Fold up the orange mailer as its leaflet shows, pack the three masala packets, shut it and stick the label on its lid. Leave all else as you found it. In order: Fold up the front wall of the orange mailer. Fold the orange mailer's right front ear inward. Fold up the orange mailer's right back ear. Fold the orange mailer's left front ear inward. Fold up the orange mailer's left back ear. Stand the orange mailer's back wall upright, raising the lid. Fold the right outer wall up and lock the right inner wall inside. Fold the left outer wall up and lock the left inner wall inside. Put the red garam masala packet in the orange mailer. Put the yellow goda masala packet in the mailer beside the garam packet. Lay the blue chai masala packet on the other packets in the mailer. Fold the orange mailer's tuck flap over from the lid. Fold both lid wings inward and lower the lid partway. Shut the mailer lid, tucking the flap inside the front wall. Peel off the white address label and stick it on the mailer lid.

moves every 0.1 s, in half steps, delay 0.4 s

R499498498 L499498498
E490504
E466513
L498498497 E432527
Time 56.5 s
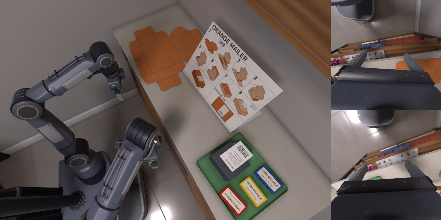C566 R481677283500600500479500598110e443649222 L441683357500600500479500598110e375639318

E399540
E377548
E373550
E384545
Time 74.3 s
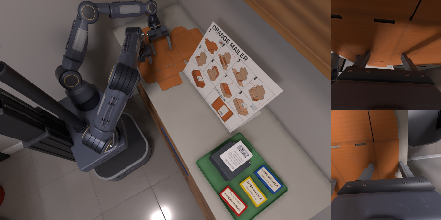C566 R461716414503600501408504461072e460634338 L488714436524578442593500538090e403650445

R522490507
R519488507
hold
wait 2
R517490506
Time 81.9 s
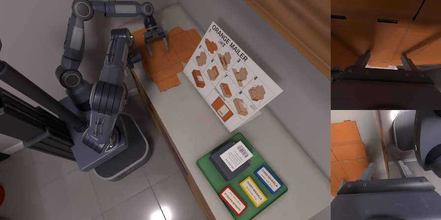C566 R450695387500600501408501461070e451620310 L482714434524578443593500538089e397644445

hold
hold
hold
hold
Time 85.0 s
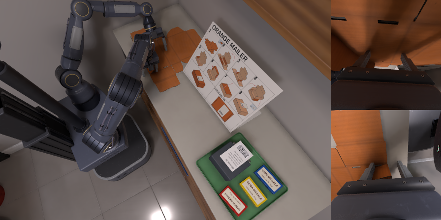C566 R469713401500600500408500460051e462630327 L482714434524577441593500538089e397645445

R497504501
hold
hold
R497502501502498501515
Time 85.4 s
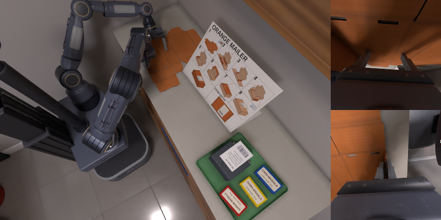C566 R466712408500600499408500461009e461632333 L482714434524577441593500538089e397645445

hold
R497500501502498501532
R497498501
R497492501502498501539
R498472499500500500500
R498450499500500500518
R498434499
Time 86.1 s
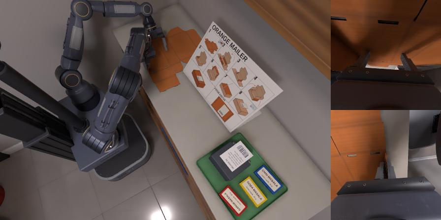C566 R466712408500600500408500461015e461632333 L482714434524577441593500538089e397645445

R501432498
R501452498
hold
hold
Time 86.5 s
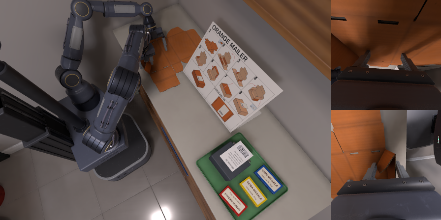C566 R466705408500600500408500460055e459630331 L482714434524577441593500538089e397645445

hold
hold
hold
hold
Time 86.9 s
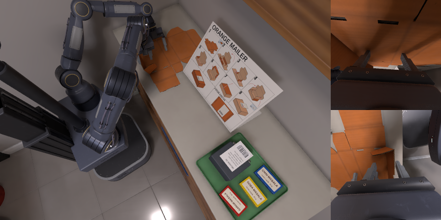C566 R466697408500600500408500460055e458629330 L482714434524577441593500538089e397645445

hold
R506482487500504500500
R513466475500512500503
R525470471501530503500
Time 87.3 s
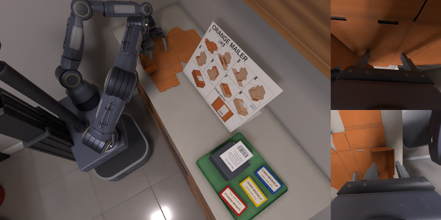C566 R466697408500600500408500460055e458629330 L482714434524577441593500538089e397645445

R531486472501546503504
R535496475501556503500
R534500476501556503500
R534502479501556503500
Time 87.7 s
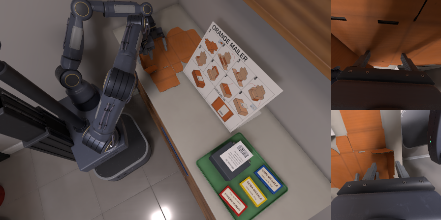C566 R468693405500600500406500466055e458628327 L482714434524577441593500538089e397645445

R533502478499558502504
R533502478499558502500
R533502478502558501500
R533502478502556501500
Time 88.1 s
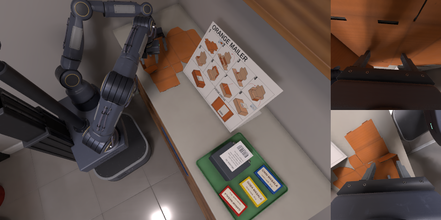C566 R475692399498600501400498505059e458626323 L482714434524577441593500538089e397645445

R533502478501556503504
R534504479501556503500e506502487
R534508479502556501500
R536518473502556501500
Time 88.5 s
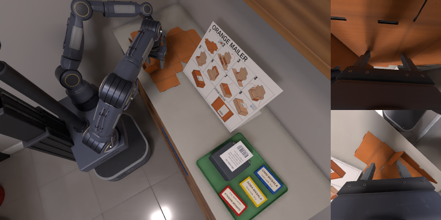C566 R482693395498600503412497547063e457625320 L482714434524577441593500538089e397645445

R534530472501554503503
R528550470499538502500
R521566471500520500500
R514566474500510500500
